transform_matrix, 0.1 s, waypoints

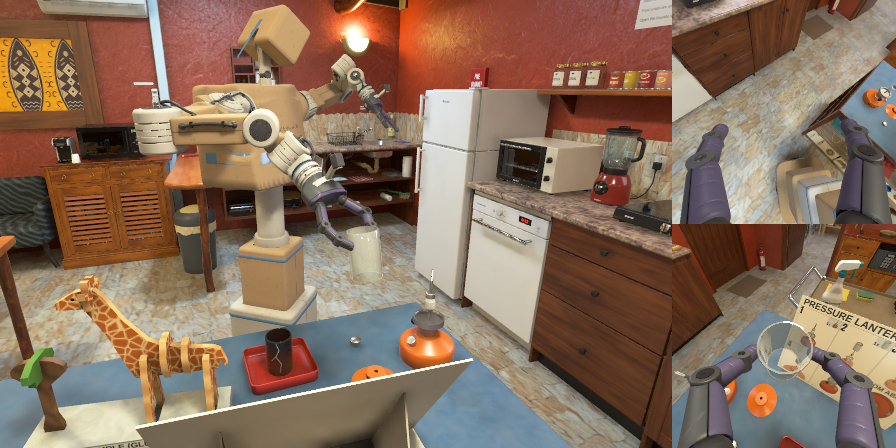R 483 -580 360, 74 -37 -55, -45 -89 0, 53, tips 0 -35 146, 0 35 146. L 363 329 473, 65 -20 -73, -10 -98 18, 126, tips 0 75 146, 0 -74 147. Base. Camera 651 -1242 614, -29 90 -32, 95 31 0
right matrix: 0.496 -0.450 0.743 0.483 -0.249 -0.893 -0.375 -0.580 0.832 0.001 -0.555 0.360; gripper: 0.053; thumb: 0.000 -0.035 0.146; index: 0.000 0.035 0.146
left matrix: 0.754 -0.099 0.649 0.363 0.045 -0.978 -0.202 0.329 0.655 0.182 -0.733 0.473; gripper: 0.126; thumb: 0.000 0.075 0.146; index: 0.000 -0.074 0.147
base: 0.000 0.000 0.000

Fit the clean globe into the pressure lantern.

right matrix: 0.496 -0.450 0.743 0.483 -0.250 -0.893 -0.375 -0.580 0.832 0.000 -0.555 0.360; gripper: 0.038; thumb: 0.000 -0.020 0.143; index: 0.000 0.013 0.141
left matrix: 0.753 -0.099 0.650 0.363 0.045 -0.978 -0.202 0.329 0.656 0.182 -0.733 0.473
base: 0.055 0.037 -0.048
